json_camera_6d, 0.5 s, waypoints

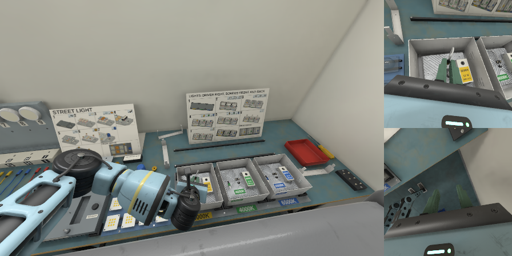R 733 273 461, -3 74 67, 99 11 -8, 41. L 14 230 572, 16 -2 99, 98 14 -16, 8. Base. Head -8 42. Camera 638, 0 -74 -67
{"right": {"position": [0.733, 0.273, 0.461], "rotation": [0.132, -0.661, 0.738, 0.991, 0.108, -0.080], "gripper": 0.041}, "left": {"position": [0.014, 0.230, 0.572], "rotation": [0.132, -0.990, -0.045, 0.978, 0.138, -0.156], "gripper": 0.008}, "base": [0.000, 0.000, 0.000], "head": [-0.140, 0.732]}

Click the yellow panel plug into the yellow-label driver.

{"right": {"position": [0.733, 0.273, 0.461], "rotation": [0.131, -0.661, 0.739, 0.991, 0.109, -0.079], "gripper": 0.041}, "left": {"position": [0.059, 0.227, 0.576], "rotation": [0.139, -0.989, -0.045, 0.978, 0.144, -0.151], "gripper": 0.000}, "base": [0.000, 0.000, 0.000], "head": [-0.141, 0.730]}
